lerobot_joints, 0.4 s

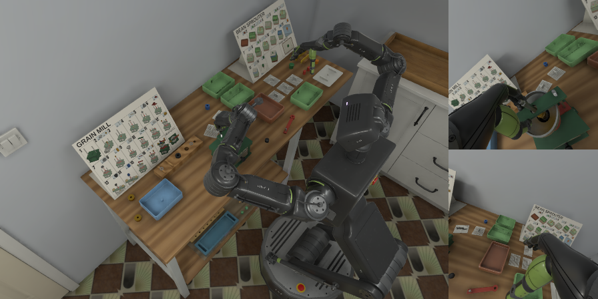R joints 125 73 -86 110 -87 87 -126, 435 -313 316, 4 25 -97, 98 -18 0, 96, tips 15 -12 123, 21 106 124, 4 106 125, -13 107 122, -28 104 102. L joints 120 36 -106 110 78 -72 76, 503 103 195, 0 -1 -100, -100 1 0, 23, tips 15 -28 124, 24 -66 125, 7 -66 125, -11 -43 56, -22 -42 51. Torso joints 337. Base. Camera -87 765 1287, 40 -43 -81, -75 -66 -1
{"right_j1.pos": 125.4, "right_j2.pos": 73.0, "right_j3.pos": -86.3, "right_j4.pos": 110.3, "right_j5.pos": -86.8, "right_j6.pos": 87.5, "right_j7.pos": -125.9, "right_grip.pos": 100, "right_thumb_x.pos": 15.0, "right_thumb_y.pos": -12.0, "right_thumb_z.pos": 123.1, "right_index_x.pos": 21.1, "right_index_y.pos": 105.7, "right_index_z.pos": 124.2, "right_middle_x.pos": 4.0, "right_middle_y.pos": 106.3, "right_middle_z.pos": 125.3, "right_ring_x.pos": -12.5, "right_ring_y.pos": 106.7, "right_ring_z.pos": 121.6, "right_little_x.pos": -28.1, "right_little_y.pos": 104.4, "right_little_z.pos": 102.2, "left_j1.pos": 120.5, "left_j2.pos": 35.8, "left_j3.pos": -106.3, "left_j4.pos": 109.6, "left_j5.pos": 77.8, "left_j6.pos": -71.9, "left_j7.pos": 76.3, "left_grip.pos": 24, "left_thumb_x.pos": 15.3, "left_thumb_y.pos": -28.1, "left_thumb_z.pos": 123.9, "left_index_x.pos": 24.0, "left_index_y.pos": -65.8, "left_index_z.pos": 124.9, "left_middle_x.pos": 6.5, "left_middle_y.pos": -65.8, "left_middle_z.pos": 124.9, "left_ring_x.pos": -10.5, "left_ring_y.pos": -43.1, "left_ring_z.pos": 56.0, "left_little_x.pos": -22.3, "left_little_y.pos": -42.1, "left_little_z.pos": 51.3, "t1.pos": 337.0, "forward.pos": 0.0, "left.pos": 0.0, "turn_left.pos": 0.0}

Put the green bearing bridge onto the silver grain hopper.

{"right_j1.pos": 125.4, "right_j2.pos": 73.0, "right_j3.pos": -86.3, "right_j4.pos": 110.3, "right_j5.pos": -86.8, "right_j6.pos": 87.5, "right_j7.pos": -125.9, "right_grip.pos": 100, "right_thumb_x.pos": 14.9, "right_thumb_y.pos": -12.0, "right_thumb_z.pos": 123.1, "right_index_x.pos": 21.1, "right_index_y.pos": 105.6, "right_index_z.pos": 124.3, "right_middle_x.pos": 3.9, "right_middle_y.pos": 106.3, "right_middle_z.pos": 125.3, "right_ring_x.pos": -12.6, "right_ring_y.pos": 106.7, "right_ring_z.pos": 121.6, "right_little_x.pos": -28.2, "right_little_y.pos": 104.3, "right_little_z.pos": 102.2, "left_j1.pos": 120.3, "left_j2.pos": 35.9, "left_j3.pos": -106.4, "left_j4.pos": 109.8, "left_j5.pos": 77.5, "left_j6.pos": -71.7, "left_j7.pos": 76.4, "left_grip.pos": 8, "left_thumb_x.pos": 17.3, "left_thumb_y.pos": -49.1, "left_thumb_z.pos": 116.9, "left_index_x.pos": 21.8, "left_index_y.pos": -56.5, "left_index_z.pos": 122.4, "left_middle_x.pos": 5.5, "left_middle_y.pos": -56.2, "left_middle_z.pos": 121.6, "left_ring_x.pos": -10.7, "left_ring_y.pos": -43.3, "left_ring_z.pos": 55.7, "left_little_x.pos": -21.4, "left_little_y.pos": -41.8, "left_little_z.pos": 51.7, "t1.pos": 337.0, "forward.pos": 0.0, "left.pos": -0.1, "turn_left.pos": 0.0}
